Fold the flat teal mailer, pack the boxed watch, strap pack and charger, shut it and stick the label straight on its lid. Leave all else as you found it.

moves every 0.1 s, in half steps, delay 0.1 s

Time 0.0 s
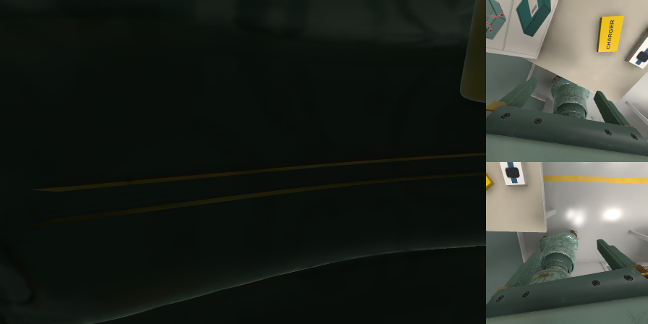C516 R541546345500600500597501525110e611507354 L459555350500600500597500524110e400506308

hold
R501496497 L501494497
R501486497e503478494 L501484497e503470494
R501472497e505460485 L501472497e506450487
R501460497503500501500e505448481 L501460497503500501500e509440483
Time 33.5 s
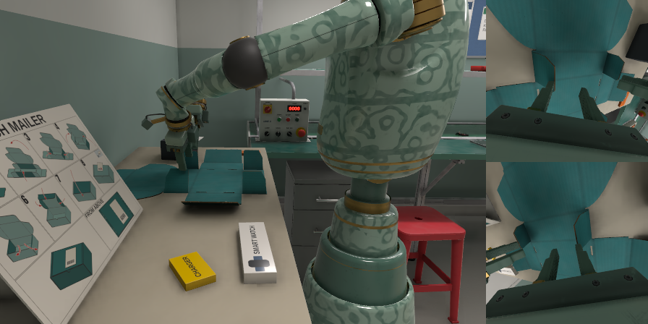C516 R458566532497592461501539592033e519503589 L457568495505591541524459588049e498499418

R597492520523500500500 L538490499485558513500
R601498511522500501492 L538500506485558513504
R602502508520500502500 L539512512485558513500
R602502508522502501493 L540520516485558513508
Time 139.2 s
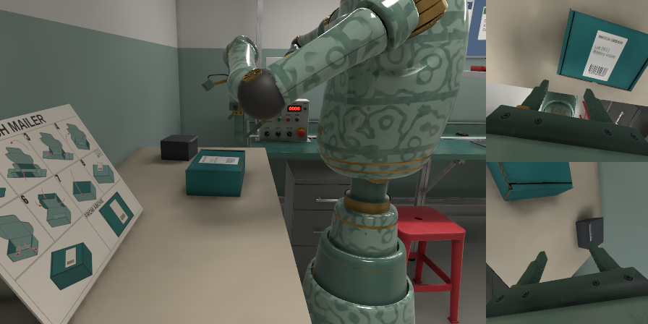C516 R492556563430571506429430505080e557484619 L494549483499600501506499600068e505513413

L524444410e501452414
L516466444
L507488480
hold
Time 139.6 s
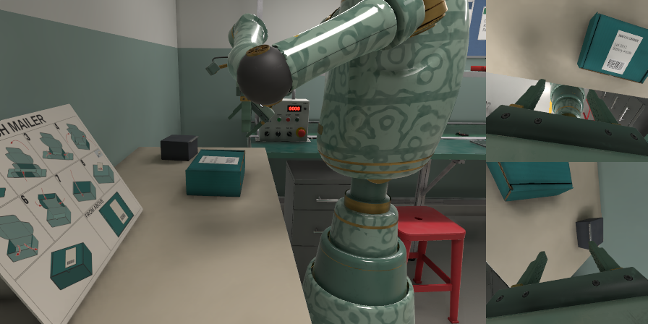C516 R492556563430571506429430505080e557484619 L499538466500600501506499600080e504504397

hold
hold
hold
hold
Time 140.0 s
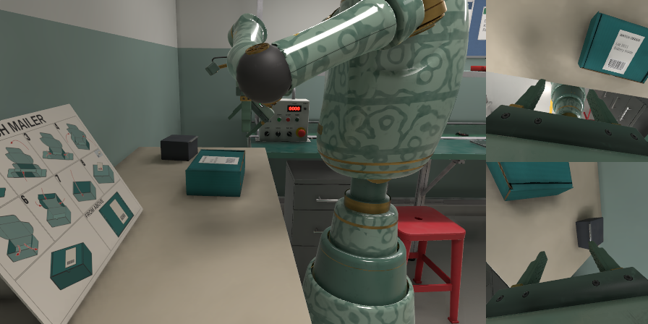C516 R492556563430571506429430505080e557484619 L499538466500600500506500600080e504503396

hold
hold
hold
L500500500
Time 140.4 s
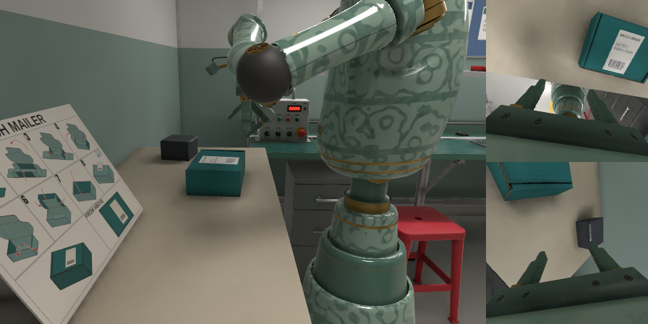C516 R492556563430571506429430505080e557484619 L499538466500600500506500600080e504503396

hold
hold
hold
hold
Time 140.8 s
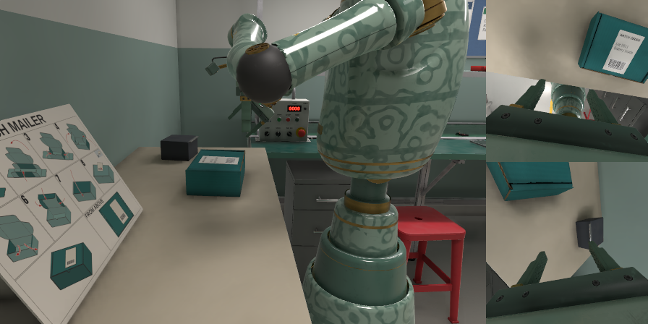C516 R492556563430571506429430505080e557484619 L499538466500600500506500600080e504503396

done
